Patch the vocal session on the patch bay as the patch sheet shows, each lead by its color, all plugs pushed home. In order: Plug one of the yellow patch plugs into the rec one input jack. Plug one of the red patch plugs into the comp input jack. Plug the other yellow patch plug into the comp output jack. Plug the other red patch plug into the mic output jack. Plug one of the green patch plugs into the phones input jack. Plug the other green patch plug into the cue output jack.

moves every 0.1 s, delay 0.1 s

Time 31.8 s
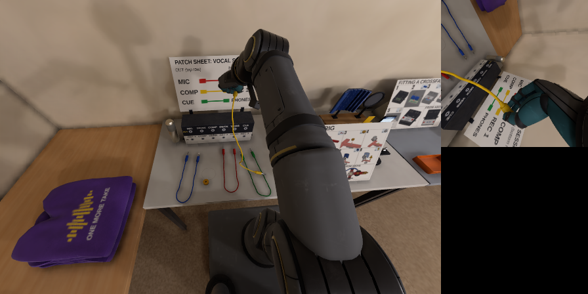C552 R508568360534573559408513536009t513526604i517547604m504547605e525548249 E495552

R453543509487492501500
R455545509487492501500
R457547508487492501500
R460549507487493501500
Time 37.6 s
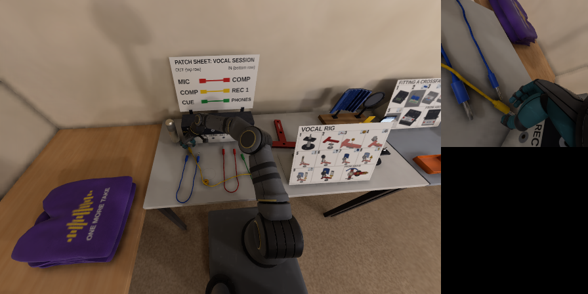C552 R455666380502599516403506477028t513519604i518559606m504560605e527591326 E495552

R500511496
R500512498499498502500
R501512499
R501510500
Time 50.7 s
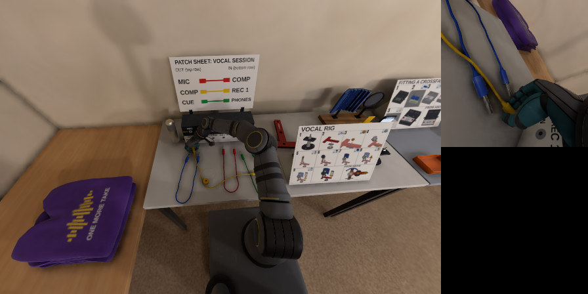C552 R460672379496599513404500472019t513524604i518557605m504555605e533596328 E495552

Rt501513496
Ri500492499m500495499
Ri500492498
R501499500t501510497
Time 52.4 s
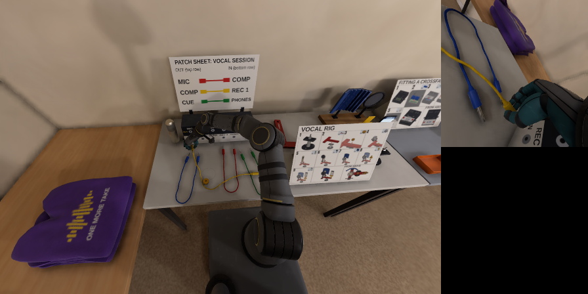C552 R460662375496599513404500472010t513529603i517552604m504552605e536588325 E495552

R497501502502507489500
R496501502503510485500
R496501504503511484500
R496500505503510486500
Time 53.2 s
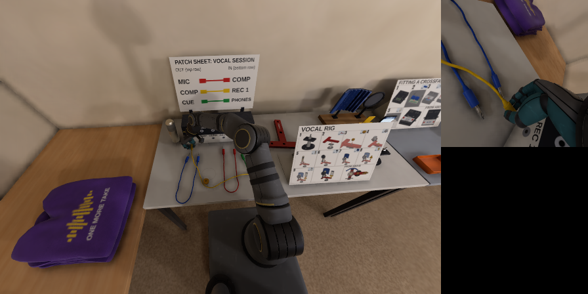C552 R459663377523596516404525489010t513529603i517552604m504552605e522583322 E495552

hold
R501499502
R501499505
R501500508
R501500510t500512496i500492498
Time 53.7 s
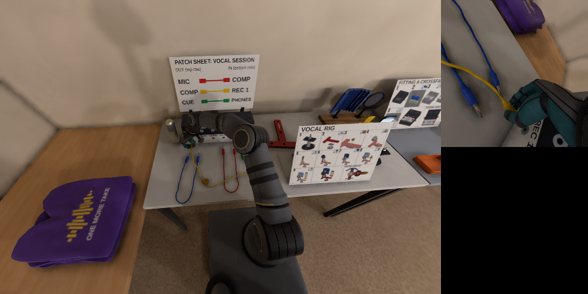C552 R459663378524596516404526489010t513529603i517552604m504552605e522584322 E495552

R500500512
R500500513
R499500512
R500500510
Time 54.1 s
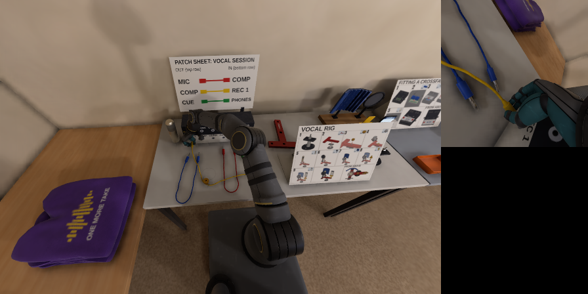C552 R459663382524596516404526489010t513529603i517552605m504552605e520588323 E495552

R501499508
hold
hold
hold
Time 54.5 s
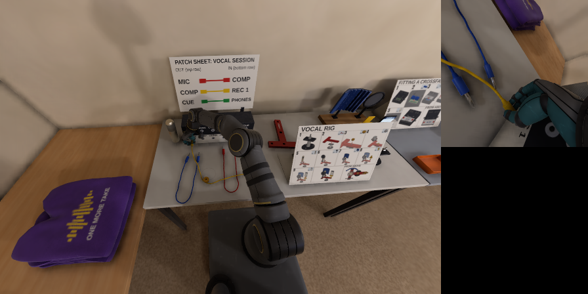C552 R458663385524596516404526489010t514530603i517552605m504552605e519590324 E495552

R501500502t499509497i500494498m500496499
R501500501t499503499i500498499m500499499
R501500500t500499500i500501500m500501500
R502500498t500499500i500501500
R502501491501501500500t500498500i500502500m500502500
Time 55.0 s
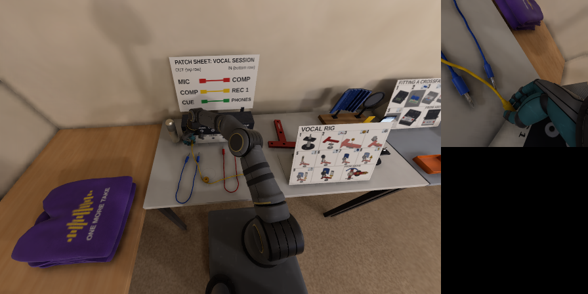C552 R458663384524596516404525489012t514528604i518553605m504553605e519590324 E495552

R502501484502502500500m500502500
R502501479503502500500
R503501479504501500500
R502501485t500498500m500501500
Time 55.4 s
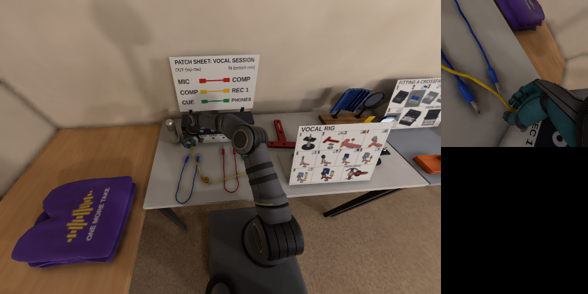C552 R459664379524595519404526492016t514527604i518555605m504555605e521584322 E495552

R502501492i500501500
Rt499497501
Rt499500501i500499500m500498500
Rt499503501i500497501m500496501
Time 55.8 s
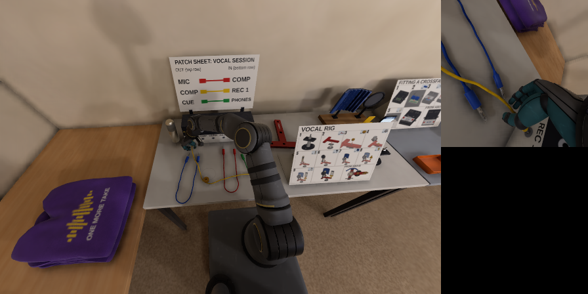C552 R459664376524595520404526492019t513524604i518556605m504556605e522580320 E495552

R500499501m500496500
Rt500505500i500496500m500495500
Rt500505500i500493500m500494500
Rt500505500
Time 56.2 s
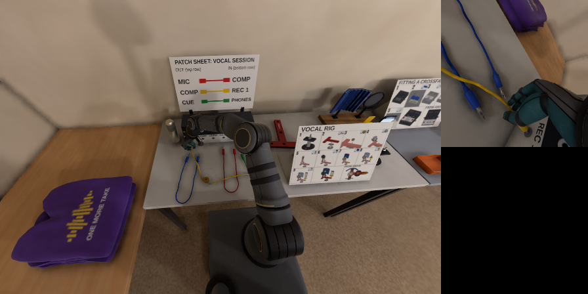C552 R459664376524595520404526492010t513528605i518552606m504550605e522580320 E495552

Rt500505500i500494500m500495500
Rt500505500i500493500m500494500
Rt500506500i500493499m500499500
Rt500507500i500493499m500500499
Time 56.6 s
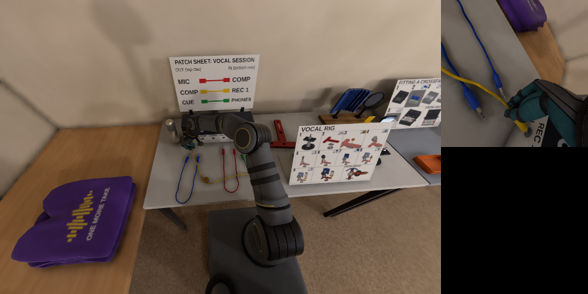C552 R459664376524595520404526492001t513532605i518545606m503546607e522580320 E495552

Rt500504499i500496499m500496499
Rt501516494i499489496m500491497
Rt502526489i498483492m501487495
hold
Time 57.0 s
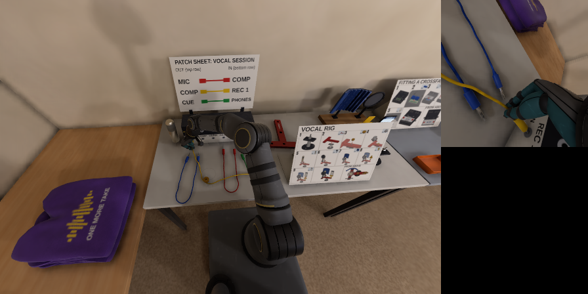C552 R459664376524595520404526492000t513532606i519543606m503545607e522580320 E495552

Rt502527490
R501500502t503527489i499483492m500488494
R501500504
R501500507t503527488i499482492m499487494
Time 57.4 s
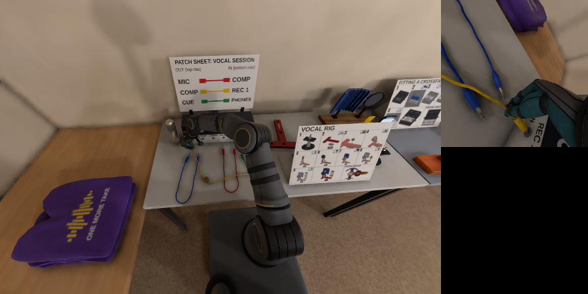C552 R459664377524595520404526492000t513534606i517544606m506545607e522580320 E495552

R501500509t503531485i498479490m498486493
R501500511t503535482i497477488m497485492
R501500513t504539479i496475486m499484491
Rt505542475i496473484m501483490
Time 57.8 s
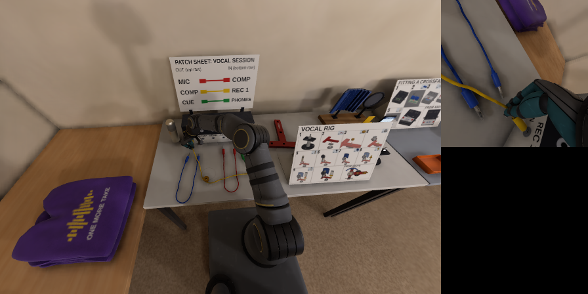C552 R458664378524595520404526492000t514533606i518543606m504544607e522582322 E495552

R502500510501501500500t505544472i496471482m501482489
hold
hold
hold
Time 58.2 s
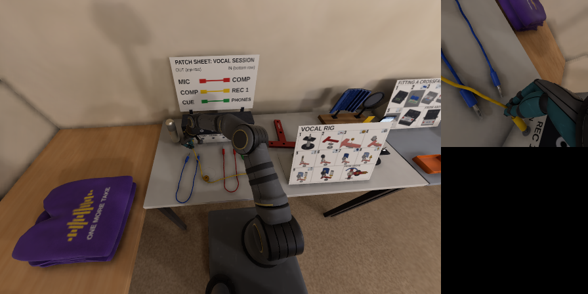C552 R458664379524595519404526492000t514534606i518543606m503544607e521583322 E495552

hold
hold
hold
hold
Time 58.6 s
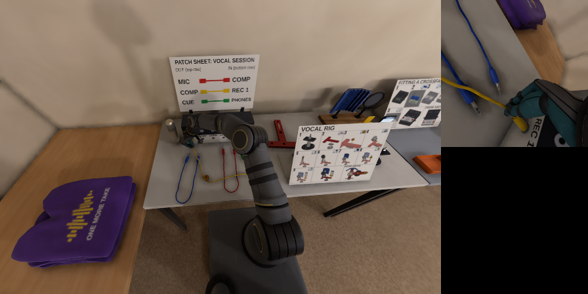C552 R458664380524595520404526492000t514534606i518543606m503544607e521584322 E495552

R502500505
R502500506
R502499507
R502499507
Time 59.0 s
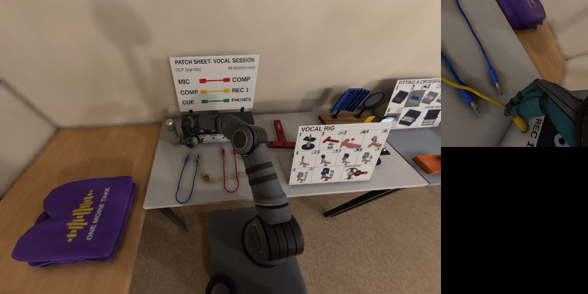C552 R458664380524595520404526492000t514534606i518543606m503544607e521584322 E495552

hold
hold
hold
R502499506
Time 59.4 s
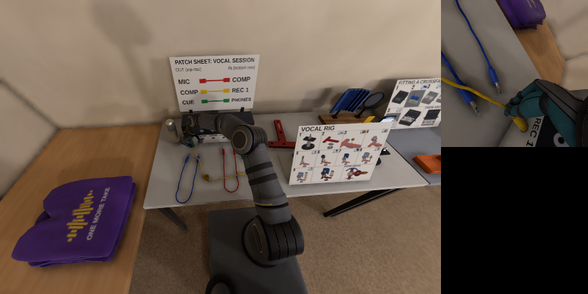C552 R458664381524595520404526492000t514534606i518543606m503544607e521584322 E495552

R502499507t505543473i496472483
R501499508t503532483i498481490m501491494
R501500508t500506495i499500498m500505498
Rt499487499i500515500m500514499
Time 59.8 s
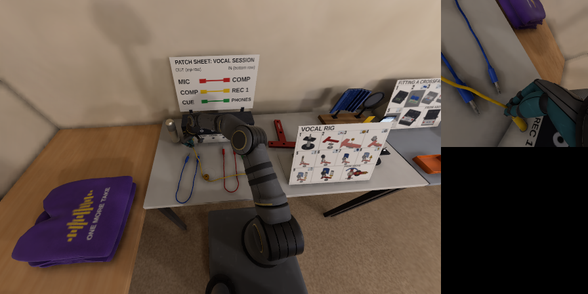C552 R458664381524595519404526492000t514534606i518544606m504544607e520585323 E495552

R502499507t499483499i500519500m500514499
R501499504t497481499i500517499m500514499
R501499497t498491500i500507500m500506500
R501499495t499498500i500500499m500502500
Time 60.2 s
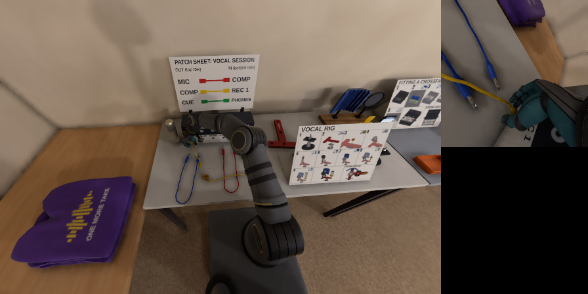C552 R459665382524595520404526493029t513519604i518561605m504560605e520586322 E495552

R501499495i500498500m500499500
R501499495
R501498495m500499500
R500494496
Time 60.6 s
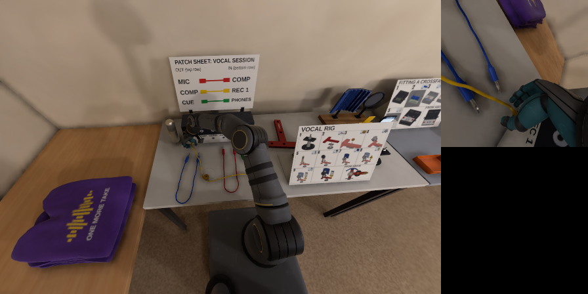C552 R459664381524595520404526493029t512518604i518560605m504560605e521584322 E495552

R500489496500500501500
R502483496500500503500
R507478495501500506500
R520477495503500513500
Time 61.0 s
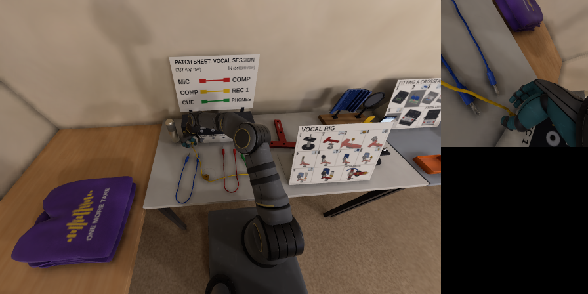C552 R459660379522595520403524493029t512518604i518560605m504560605e522581321 E495552

R533480494505500519500
R550486495505500521500
R560491495504500519500
R567497495502501513500
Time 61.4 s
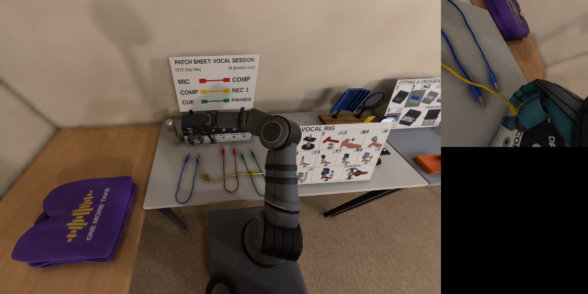C552 R470654377502597526400504494029t512518604i518559605m504560605e540574318 E495552

R568502496498502506500
R564508496493503500500
R556513498490503497500
R543519498490502496500
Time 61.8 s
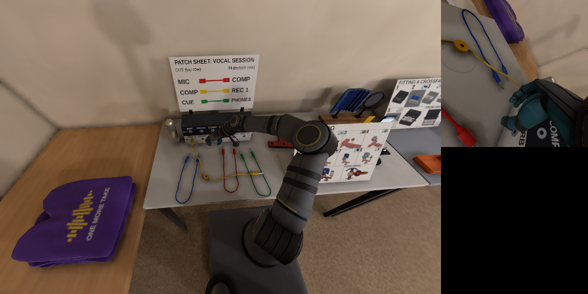C552 R491654376495597525400496496029t512518604i518559605m504560605e561574312 E495552

R530522499491501496500
R516521500
R507516500
R501509500
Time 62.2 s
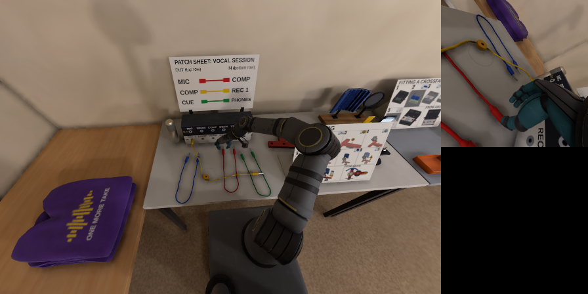C552 R503662375500599514400500498029t512518604i518559605m504560605e564577312 E495552

hold
hold
hold
R501504500
R500509500500501500500
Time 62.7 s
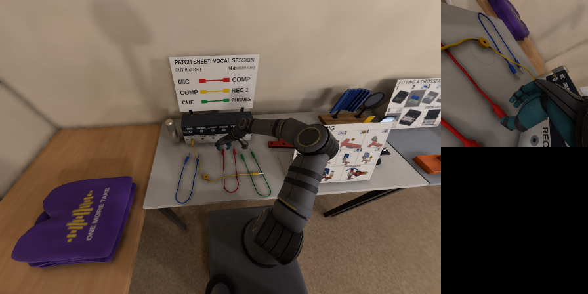C552 R504664375500599514400500498029t512518604i518559605m504560605e564578313 E495552

R500515501
R500517501
R501516500
R501513500
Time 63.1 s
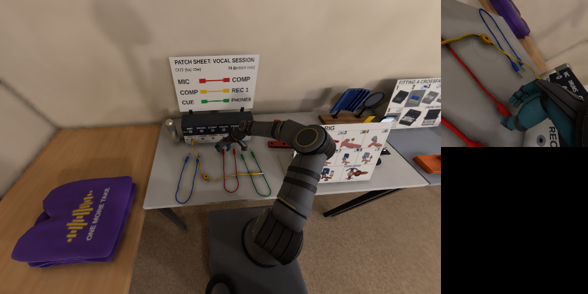C552 R503669375500599514400500499029t512518604i518559605m504560605e564581314 E495552

hold
R500503500
Ri500500501
Rt500505500i500496501m500495500
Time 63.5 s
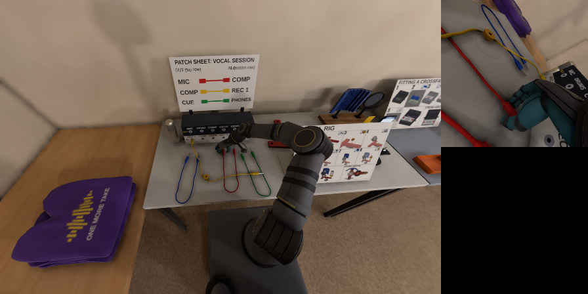C552 R504672375500599514400500499028t512518604i518559605m504560605e564583316 E495552

Rt500511500i500491500m500490500
Rt501503500i500499500m500499500
Rt501508498i500493498m500498499
Rt501513496i500490497m500496498
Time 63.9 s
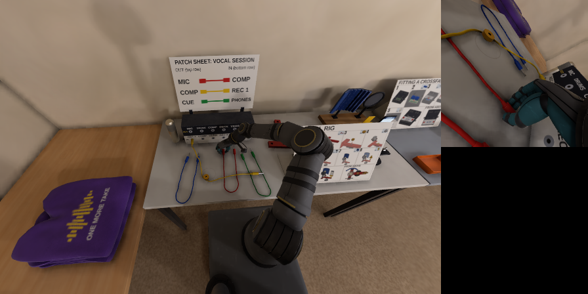C552 R503672375500599514400500499018t513525604i518556605m504554605e565583316 E495552

Rt501516495i500487497m500493498
hold
hold
R501500499i499491497
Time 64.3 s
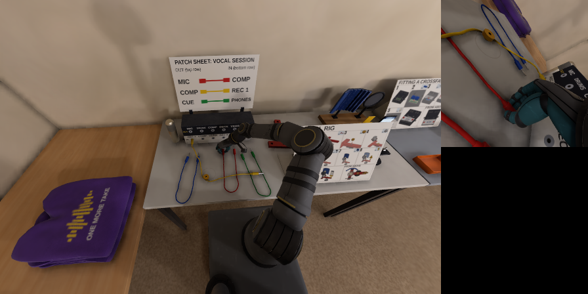C552 R503672375500599514400500499010t513529603i518552605m503552605e565583316 E495552

R501497498
R501492497t502513496
R501484495
R501479493
R501477492
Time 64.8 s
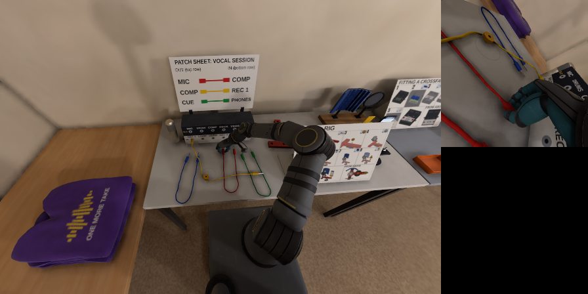C552 R504669374500599514400500499010t513529604i518552605m503552605e565581314 E495552

R500479493
R501484495
R501490498
hold
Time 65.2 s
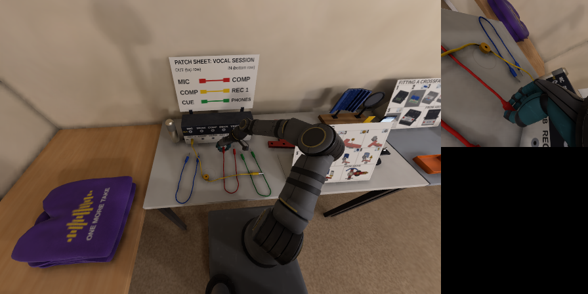C552 R504662371500599514400500499010t513529604i518552605m503552605e565575310 E495552

hold
R500500500
hold
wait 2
R494497499501499500500
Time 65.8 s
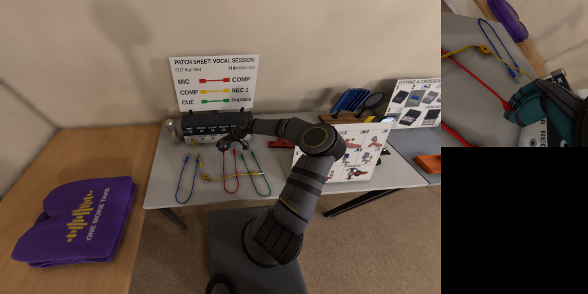C552 R504661371500599514400500499010t513529604i518552605m503552605e565575310 E495552

R485495499502499499500
R469492497503498497500
R456492497503497494500
R446495498501496490500
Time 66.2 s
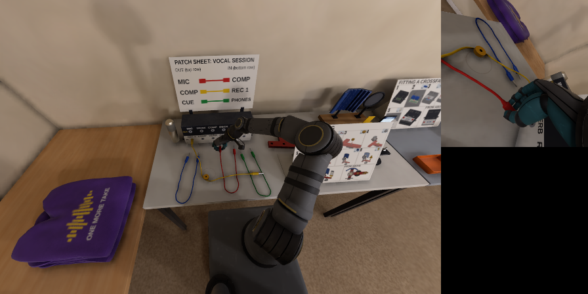C552 R497659371502599516400502497010t513529604i518552605m503552605e562573310 E495552

R443499500498497486500
R450505507496498484500
R461509513496499485500
R476511519497499490500
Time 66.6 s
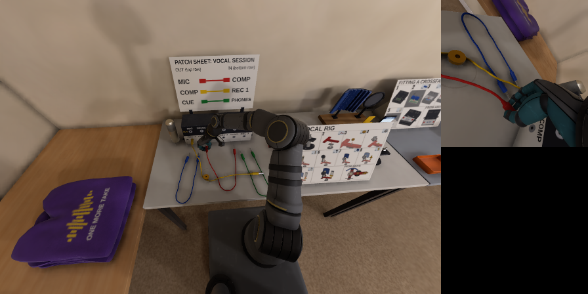C552 R479660372518597514402519493010t513529604i518552605m503552605e543571316 E495552

R488509521499500495500
R496506518500500498500
R500502512
R500500506
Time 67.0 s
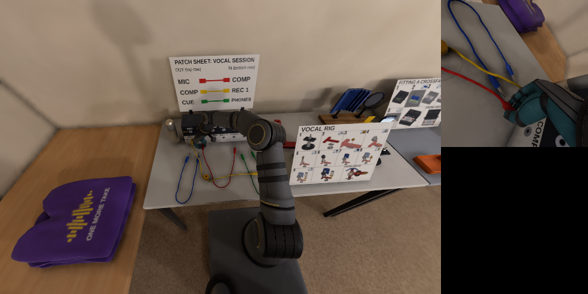C552 R474663378525596512404526492010t513529604i518552605m503552605e532579321 E495552

hold
Rt500513495m500496499
hold
hold
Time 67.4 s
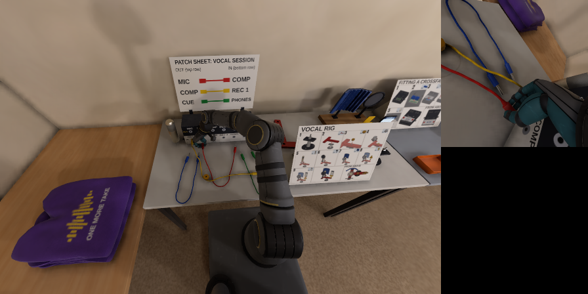C552 R474663379525596512404526492010t513529604i518552605m503552605e531580321 E495552

hold
R501500502501501500500
R501500504503501501500
R501500507
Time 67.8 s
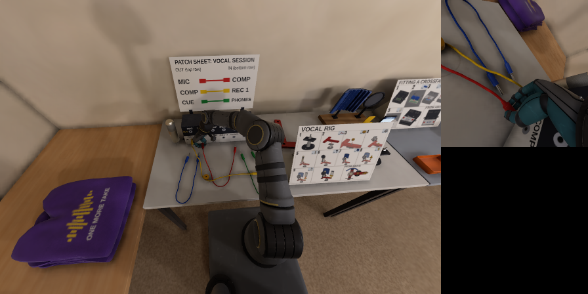C552 R474663380525596513404526493010t512530604i518552605m503553605e531580321 E495552

R501499509
R500500512
R500500513
R500500512
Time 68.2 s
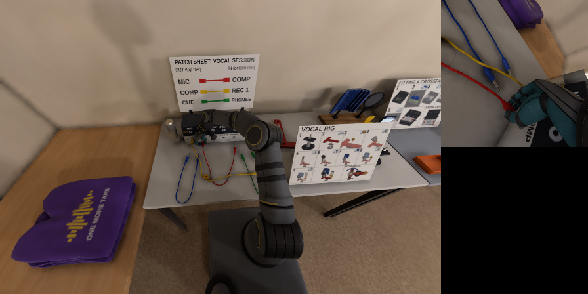C552 R474663383524596514403525494010t512529604i518552605m503552605e531581322 E495552

R500500510
R501500508
R501500505
hold
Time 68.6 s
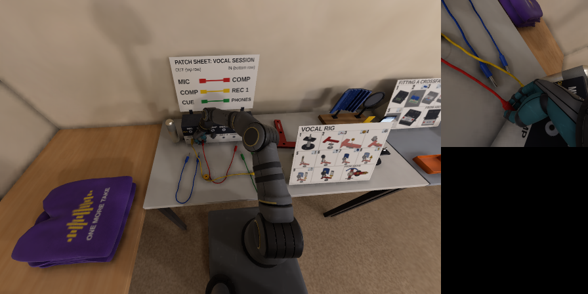C552 R474663386524596514404525494010t514529604i518552605m503552605e530584324 E495552

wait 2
R501500502t500506498i500495498m500498499
R501500501t499500500i500499500m500499500
R501500500t500499500i500501500m500501500
R501500498t500499500i500502500m500502500
R502501491501500500500t500498500i500502500m500503500
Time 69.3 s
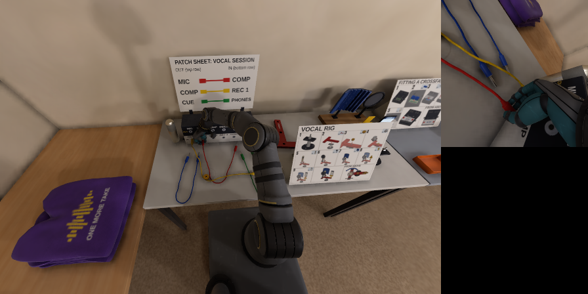C552 R474663386524596514403525494012t514528604i518552605m503553605e530584324 E495552

R502502483503499500500i500502500
R502502478504498500500
R503502478504498500500t500499500
R502501485t500498500
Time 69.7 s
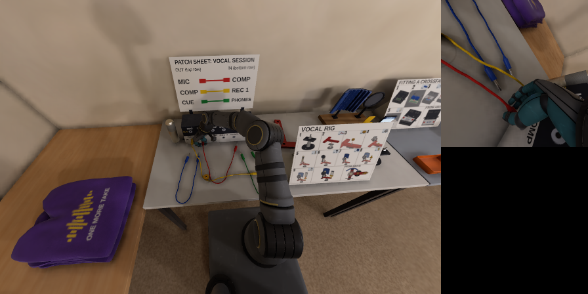C552 R474664381524595518404526494017t513526604i518555605m503556605e532580321 E495552

Ri500501500
Rt499498500
Rt499501500i500498500m500497500
Rt499504500i500496500m500495500
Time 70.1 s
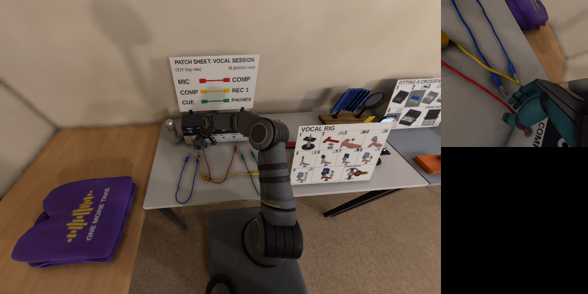C552 R474664377524595520404526493019t513524604i518556605m503556605e533576320 E495552

Rm500495500
Ri500496500m500495500
Rt500503500i500496500m500495500
Rt500503500i500496500m500495500
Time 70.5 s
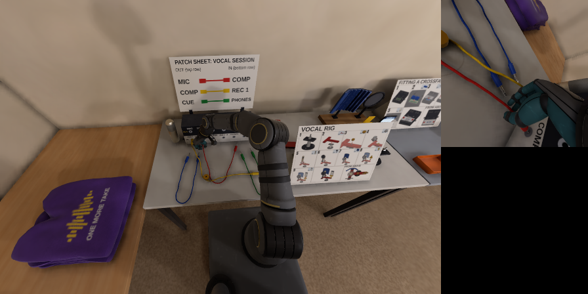C552 R474664377524595520404526493010t512528604i518551605m503550605e533577320 E495552

Rt500503500i500495500m500495500
Rt500503500i500495500m500494500
Rt500503500i500495500m500499499
Rt500504500i500495500
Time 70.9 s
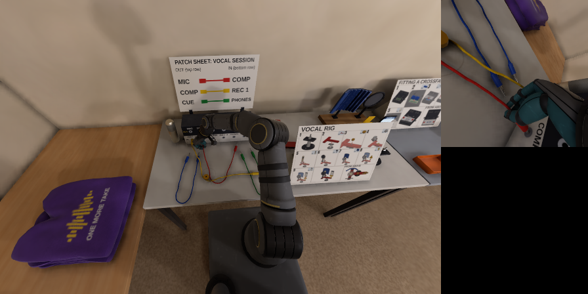C552 R474664377524595520404526493003t512530604i518546605m503545606e533577320 E495552

Rt500505500i500495499
Rt500506500i500494499
Rt500507500i499494498
Rt501513495i498490496m501495498
